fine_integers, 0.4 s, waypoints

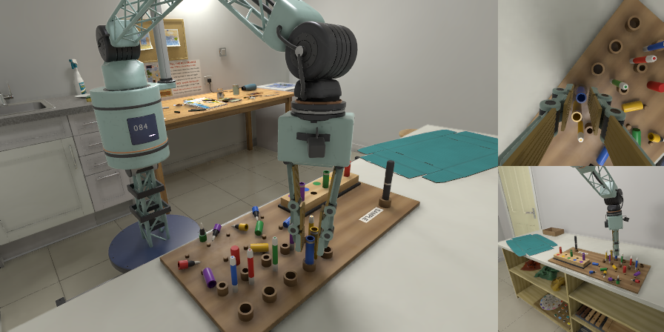R 1101 -62 81, 4 -8 -100, -87 -50 0, 27. Base. Camera 1399 -447 440, -72 58 -39, 64 76 -5
110140,-6239,8079,26765,-15482,1191,2727,0,0,0

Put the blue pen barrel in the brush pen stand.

110155,-6236,8122,26773,-15484,1202,1334,-1,55,3
